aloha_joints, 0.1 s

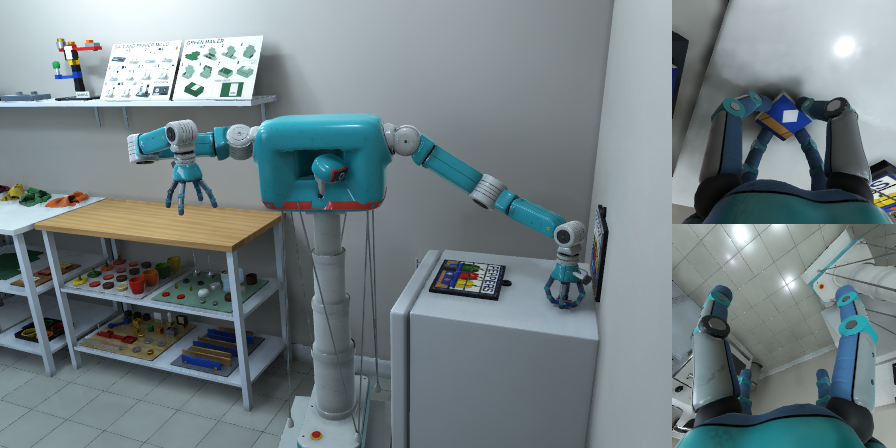R joints 47 82 -27 128 100 -104 -33, 335 -349 340, 0 0 -100, 0 100 0, 126, tips 0 -73 123, 72 0 123, 0 72 123, -72 0 123. L joints 6 56 14 44 -127 78 -67, 266 752 16, 1 0 -100, 92 -40 1, 41, tips 0 26 123, 27 0 123, 0 -28 123, -27 0 123. Torso joints 600. Base. Camera 1764 307 756, -94 -15 -31, -14 99 -4
[0.106, 0.981, 0.241, 0.761, -2.211, 1.367, -1.170, 0.32, 0.000, 0.026, 0.123, 0.027, 0.000, 0.123, 0.000, -0.028, 0.123, -0.027, 0.000, 0.123, 0.826, 1.427, -0.473, 2.229, 1.752, -1.817, -0.571, 1.00, 0.000, -0.073, 0.123, 0.072, 0.000, 0.123, 0.000, 0.072, 0.123, -0.072, 0.000, 0.123, 0.600, 0.000, 0.000, 0.000]

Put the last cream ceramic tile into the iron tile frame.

[0.022, 0.994, 0.275, 0.907, -2.189, 1.422, -1.068, 0.20, 0.000, 0.015, 0.118, 0.010, 0.000, 0.116, 0.000, -0.010, 0.116, -0.011, 0.000, 0.116, 0.825, 1.428, -0.472, 2.230, 1.753, -1.817, -0.571, 1.00, 0.000, -0.073, 0.123, 0.072, 0.000, 0.123, 0.000, 0.072, 0.123, -0.072, 0.000, 0.123, 0.600, 0.000, 0.000, 0.000]
